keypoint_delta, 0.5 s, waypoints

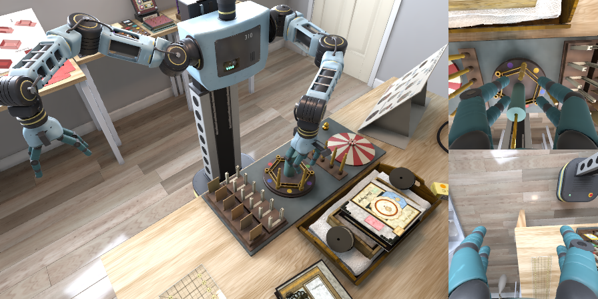R -488 544 537, 0 100 0, 84 0 55, 112, tips 19 -66 131, 19 66 131, -19 66 131, -19 -66 131. L 205 717 631, 0 100 0, -84 0 -55, 43, tips 19 30 131, 19 -29 131, -19 -29 131, -19 30 131. Base. Camera 870, -5 71 70, 100 7 0

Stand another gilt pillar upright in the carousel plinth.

R500500500501499500501500500 L552481566496500498504500503t500500500i500499500m500499500r500501500 B500500500
